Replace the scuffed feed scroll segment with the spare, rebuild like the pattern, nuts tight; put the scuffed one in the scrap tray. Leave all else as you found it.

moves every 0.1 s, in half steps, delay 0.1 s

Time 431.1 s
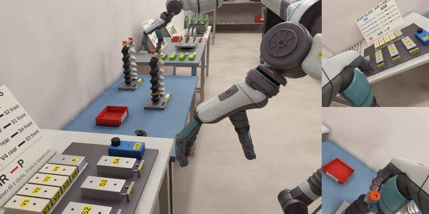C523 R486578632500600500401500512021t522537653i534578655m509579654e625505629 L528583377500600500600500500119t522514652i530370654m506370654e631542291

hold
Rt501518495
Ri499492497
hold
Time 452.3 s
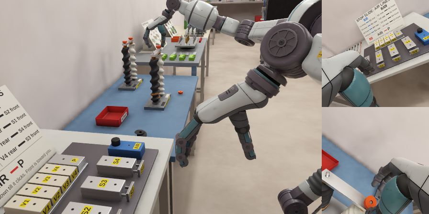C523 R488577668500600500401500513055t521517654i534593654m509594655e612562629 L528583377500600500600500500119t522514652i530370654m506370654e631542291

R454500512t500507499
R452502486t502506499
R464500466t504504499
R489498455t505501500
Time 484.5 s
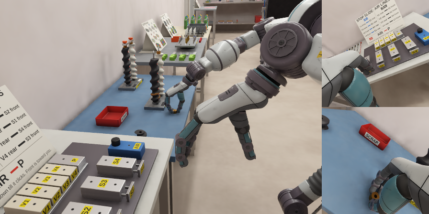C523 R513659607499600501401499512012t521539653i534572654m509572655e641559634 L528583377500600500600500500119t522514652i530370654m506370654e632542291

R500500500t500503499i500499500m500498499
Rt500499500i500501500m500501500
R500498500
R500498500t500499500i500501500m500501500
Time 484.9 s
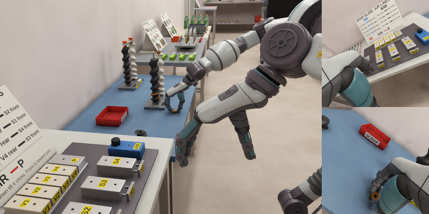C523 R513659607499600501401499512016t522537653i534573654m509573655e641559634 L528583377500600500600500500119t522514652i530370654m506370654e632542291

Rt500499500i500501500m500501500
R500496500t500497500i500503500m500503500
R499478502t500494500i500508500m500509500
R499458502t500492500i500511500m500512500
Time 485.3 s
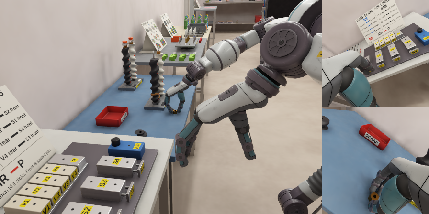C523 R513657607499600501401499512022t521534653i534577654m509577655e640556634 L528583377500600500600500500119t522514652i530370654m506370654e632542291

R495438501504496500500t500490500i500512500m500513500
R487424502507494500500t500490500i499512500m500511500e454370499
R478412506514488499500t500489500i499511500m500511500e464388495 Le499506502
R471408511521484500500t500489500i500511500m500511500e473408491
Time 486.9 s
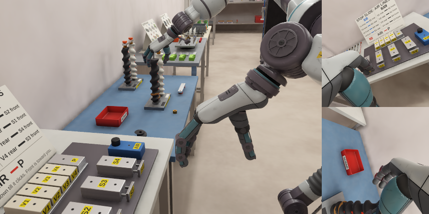C523 R490590615485587548405500469070t521512653i534603654m509603655e618483618 L528583377500600500600500500119t522514652i530370654m506370654e631543291

R499500502
hold
Rt500502500i500499500m500499500
R494506515
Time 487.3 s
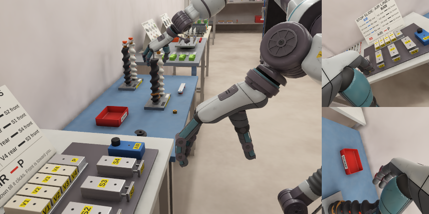C523 R490590615485587548405500470070t521512653i534603654m509603655e618483618 L528583377500600500600500500119t522514652i530370654m506370654e631543291

R487514534
R483522550500502500500
R481526556e478508499
R483524553
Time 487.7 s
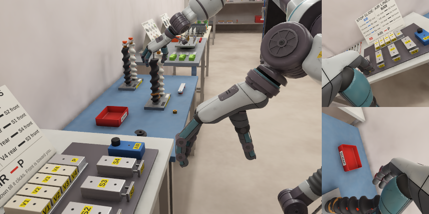C523 R487594625486587548404500471068t521514653i534602654m509603655e615485618 L528583377500600500600500500119t522514652i530370654m506370654e631543291

R488518541
R493512524
R497504510
hold
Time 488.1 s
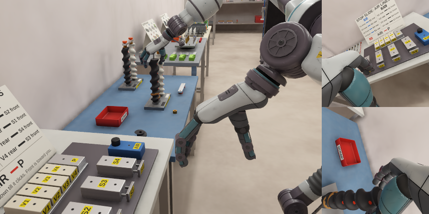C523 R484596630485587548404500470068t521514653i534602654m509603655e612485617 L528583377500600500600500500119t522514652i530370654m506370654e631543291

hold
Rt500502500i500497500m500497500
R501500498500498500500t500505500i500495500m500495500
Ri500495500m500494500
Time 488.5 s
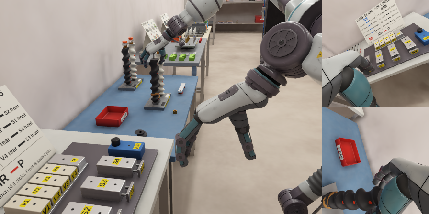C523 R485596630485586548405500470064t521516653i534600654m509600655e612485618 L528583377500600500600500500119t522514652i530370654m506370654e631543291

Rt500504500i500495500m500494500
Rt500504500i500495500m500494500
Rt500504500i500495500m500494500
Rt500504500i500495500m500494500
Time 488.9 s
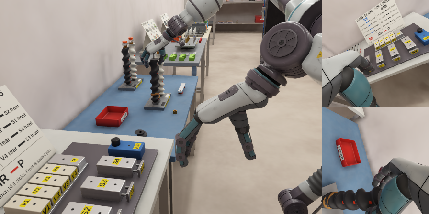C523 R485596630485586548405500470052t521521653i534593654m509592655e612485618 L528583377500600500600500500119t522514652i530370654m506370654e631543291

Rt500504500i500495500m500494500
Rt500504500i500495500m500494500
Rt500504500i500496500m500494500
Rt500499500i500496500m500499499
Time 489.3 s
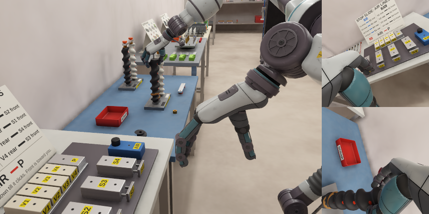C523 R485596630485586548405500470042t522524653i534587654m509587655e612485618 L528583377500600500600500500119t522514652i530370654m506370654e631543291

Rt500499500i500496500
Ri500496500
Ri500496500
Rt500502500i500501500
Rt500508499i500499499m500497499
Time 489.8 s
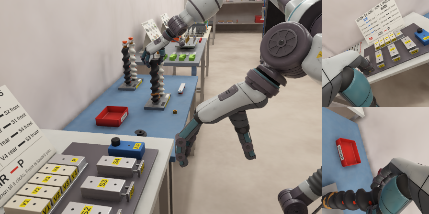C523 R485596630485586548405500470042t521523653i534583655m509587654e612485618 L528583377500600500600500500119t522514652i530370654m506370654e631543291

Rt501513498i499496499m500495499
Rt501515497i499493498m500493498
Rt500508498i499495499m500494498
R498496499t500507499
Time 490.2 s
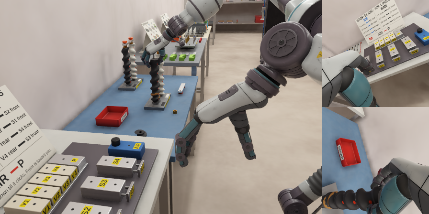C523 R485596630485586548405500470037t522527653i533584654m509587654e612485618 L528583377500600500600500500119t522514652i530370654m506370654e631543291

R498474499
R500444500t500508499
R501412498t500509499
R501394498t500511498i500495499e510418448
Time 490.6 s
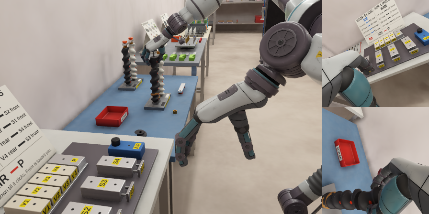C523 R484589630485587548405500469038t522526653i533583654m509587654e611475611 L528583377500600500600500500119t522514652i530370654m506370654e631543291

R498388499t500512498i499494499m499493498e543466490
R502400501t500513498e555498516
R507428508e547504515
R515456513e537504512
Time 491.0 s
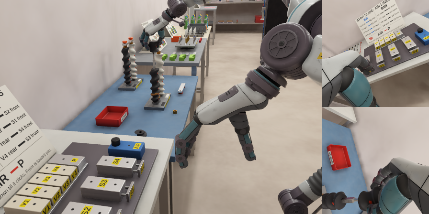C523 R485567630485586548405500469037t521527653i533583654m509587654e621470611 L528583377500600500600500500119t522514652i530370654m506370654e632542291

R534486525e546512517
R553508540e556518523
R566542550e555524525
R565564552e543524522
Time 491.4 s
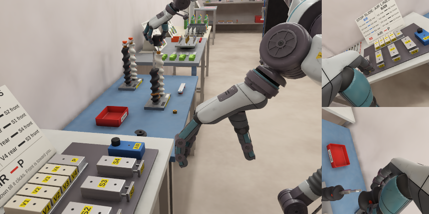C523 R493565637485586548405500469037t521527653i533583654m508587654e631474615 L528583377500600500600500500119t522514652i530370654m506370654e632542291

R557590545e520522517
R546598536e504522514
R539604529e501536522
R540602528
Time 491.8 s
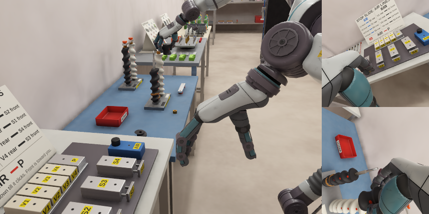C523 R505585646485587548405500470037t521527653i533583654m508587654e634480619 L528583377500600500600500500119t522514652i530370654m506370654e632542291

R540602530
R542602531
R540602530
R540602530
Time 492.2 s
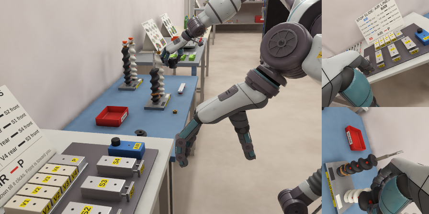C523 R513606653485587548405500470037t521527653i533583654m508587654e640498628 L528583377500600500600500500119t522514652i530370654m506370654e632542291

R539602529500498500500
R540602528
R534602525
R527600521
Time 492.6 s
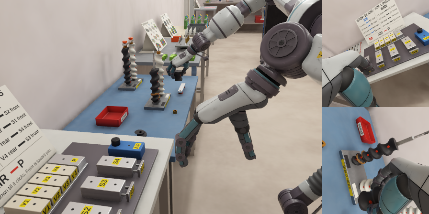C523 R521628659484587547405500469037t521527653i533583654m508587654e645515633 L528583377500600500600500500119t522514652i530370654m506370654e632542291

R516582512
R507560504
R500530500
hold
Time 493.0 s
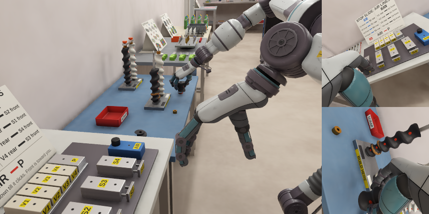C523 R524643662484587547405500469037t521527653i533583654m508587654e645525635 L528583377500600500600500500119t522514652i530370654m506370654e632542291

hold
hold
hold
hold
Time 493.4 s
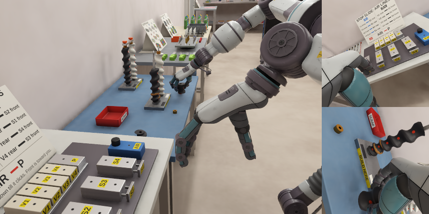C523 R524645661485587548405500469037t521527653i533583654m508587654e645526635 L528583377500600500600500500119t522514652i530370654m506370654e632542291

R502524501502498501500
R501546503
R499554502502498501500
R499542502502498501500
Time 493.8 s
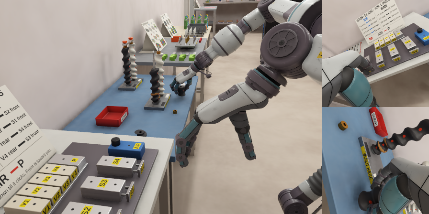C523 R524651662484586548405500468037t521527653i533583654m508587654e644530635 L528583377500600500600500500119t522514652i530370654m506370654e631542291

R500524500
hold
hold
hold
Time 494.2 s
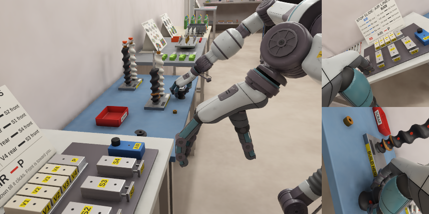C523 R524655662483586549405500467037t521527653i533583654m508587654e644535636 L528583377500600500600500500119t522514652i530370654m506370654e632542291

R500502500t500508499i500495499m500494499
Rt500503500i500498500m500498500
Rt500499500i500501500m500501500
hold
Rt500499500i500501500m500501500
Ri500501500m500501500
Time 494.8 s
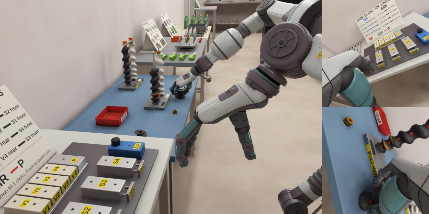C523 R524655662483586549405500467040t521525653i534584655m508589655e644535636 L528583377500600500600500500119t522514652i530370654m506370654e631543291

Rt500497500i500504500m500503500
Rt501493500i500509500m500507500
Rt501489500i500513500m500509500
Rt501489500i500514500m501511500
Rt500494500m501507500
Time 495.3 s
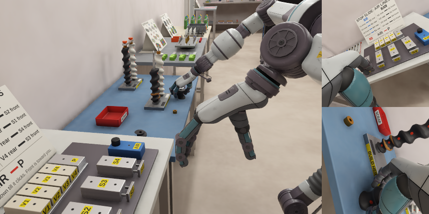C523 R524655662483586548405500467058t521517653i534595655m508597655e644535636 L528583377500600500600500500119t522514652i530370654m506370654e631543291

Rt500498500
hold
hold
R499498497
R507492481
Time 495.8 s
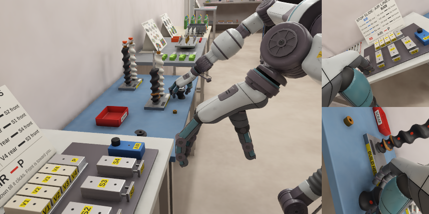C523 R524655662483586548405500467068t521513653i534602655m509602655e644535636 L528583377500600500600500500119t522514652i530370654m506370654e631542291

R513482461
R519462444
R518444429
R505434424
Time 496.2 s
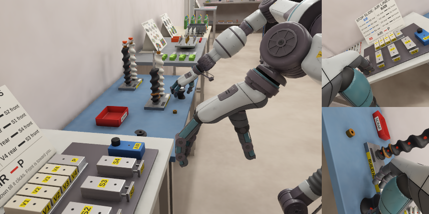C523 R528648651483586549405499468068t521513653i534602655m509602655e649528635 L528583377500600500600500500119t522514652i530370654m506370654e631543291

R484432424
R462434427498500499500
R451438430
R446438429e489514503
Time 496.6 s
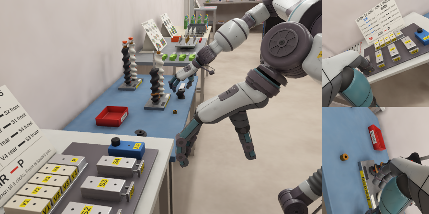C523 R521634635483586548405499468068t521513653i534602655m509602655e648523635 L528583377500600500600500500119t522514652i530370654m506370654e631543291

R445438431498502499500
R445436431
R443436435
R435434444
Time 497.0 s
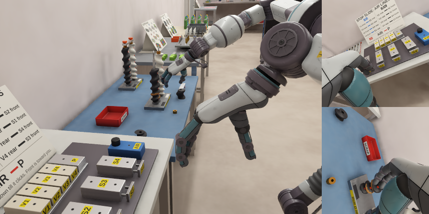C523 R512622622484586548405500469068t521513653i534602655m509602655e645528635 L528583377500600500600500500119t522514652i530370654m506370654e631542291

R427434458
R421438477
R423446497
R435468520500502500500
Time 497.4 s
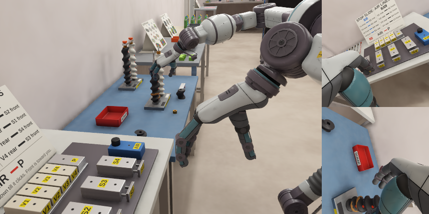C523 R494607615484587548405500469068t521513653i534602655m509602655e634543635 L528583377500600500600500500119t522514652i530370654m506370654e631542291

R451490541
R467510553
R479516557
R485520549
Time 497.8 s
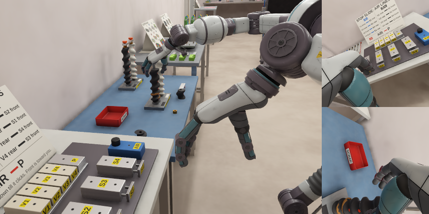C523 R487607624485587548405500470068t521513653i534602655m509602655e629549634 L528583377500600500600500500119t522514652i530370654m506370654e631542291

R488518537
R493512519
hold
hold
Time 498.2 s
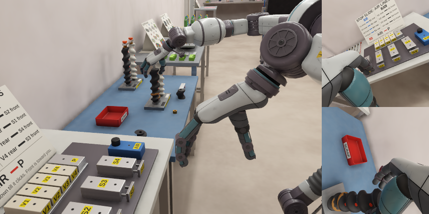C523 R485610630485587548405500470068t521513653i534602655m509602655e628550634 L528583377500600500600500500119t522514652i530370654m506370654e632542291

hold
R502500504t500503500i500498500m500498500
R503500506t500507500i500495500m500495500
R503500506t500506500m500495500
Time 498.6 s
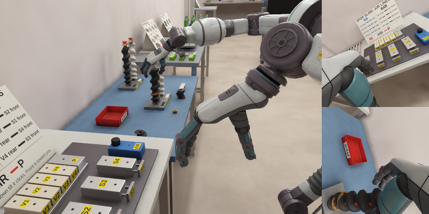C523 R485610631485586548405500470066t522515653i534601655m509601655e628550634 L528583377500600500600500500119t522514652i530370654m506370654e632542291

Rt500505500i500495500m500495500
Rt500504500i500495500m500494500
Ri500495500m500495500
Rt500503500i500495500m500494500
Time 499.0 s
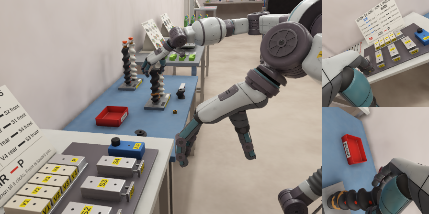C523 R485610631485586548405500470051t522522653i534594655m509593655e629549634 L528583377500600500600500500119t522514652i530370654m506370654e632542291

Rt500503500i500495500m500494500
Rt500504500i500495500m500494500
Rt500504500i500495500m500494500
Rt500504500i500495500m500499500
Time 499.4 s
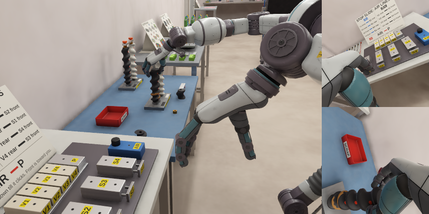C523 R485610631485586548405500470042t522525653i534588655m509587655e629549634 L528583377500600500600500500119t522514652i530370654m506370654e632542291

Rt500499500i500495500
Ri500495500m500500499
Ri500498500
Rt500507499m500496499
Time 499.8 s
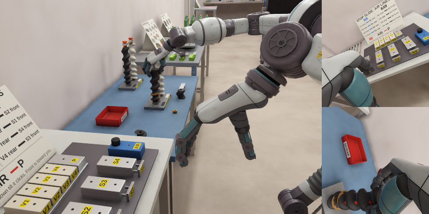C523 R485610631485586548405500470041t522523653i534583655m509588655e629549634 L528583377500600500600500500119t522514652i530370654m506370654e632542291

Rt500513498i499497499m500494498
hold
Ri499495499m499493499
hold
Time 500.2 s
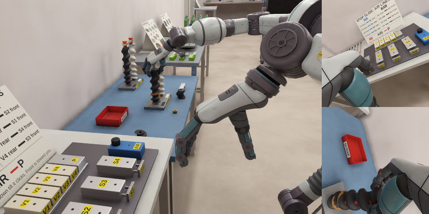C523 R485610631485586548405500470038t522527653i533583655m509587655e629549634 L528583377500600500600500500119t522514652i530370654m506370654e632542291

R500494500m500493498
R500474500t500510499
R500446500t500511499
R500416500m500493498
